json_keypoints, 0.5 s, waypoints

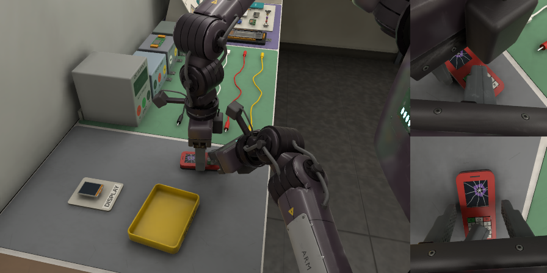R 397 -265 28, 0 0 -100, -2 -100 0, 60. L 367 -260 34, 53 -55 -65, -72 -69 0, 0. Base. Camera 376 280 544, 2 -76 -65, -100 -4 1
{"right": {"points": [397.6, -264.7, 148.1, 398.1, -224.5, 28.2, 396.2, -304.7, 28.1]}, "left": {"points": [303.3, -194.3, 111.7, 359.6, -267.2, 34.1, 374.0, -253.4, 34.2]}, "base": [0.0, 0.0, 0.000]}

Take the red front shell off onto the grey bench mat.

{"right": {"points": [397.1, -263.4, 141.4, 398.4, -223.5, 21.4, 396.0, -303.7, 21.5]}, "left": {"points": [305.3, -193.2, 100.9, 361.0, -267.2, 24.0, 375.8, -253.3, 24.0]}}
